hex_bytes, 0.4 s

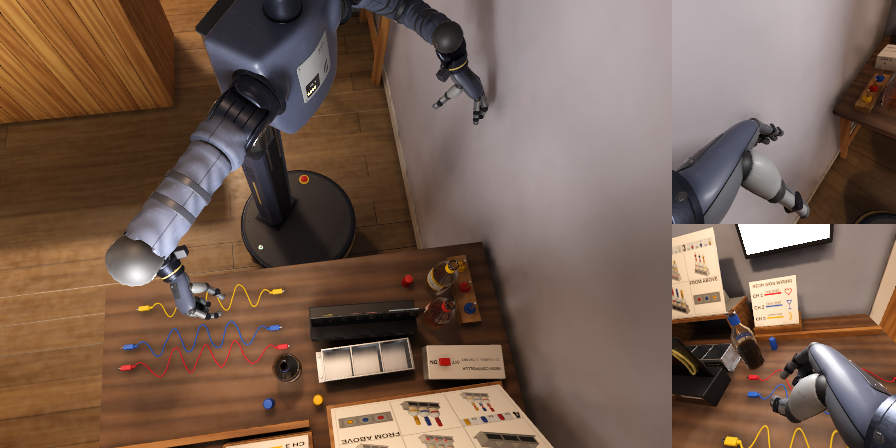R -283 1183 214, 71 70 -5, -7 0 -100, 15, tips 15 25 124, 15 68 125, 6 43 74, -10 40 66, -22 39 60. L 353 1054 723, -13 98 -16, -94 -8 33, 96, tips 15 12 123, 21 -106 124, 4 -106 125, -13 -107 122, -28 -104 102. Base. Camera 1350, 2 94 35, 100 -2 0

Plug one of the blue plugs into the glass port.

8007FC7FD800800800D7380080080080080080080080080080080080080080080080B7FF7F8800800800000800800800800800800800800800800800800800800800800800993
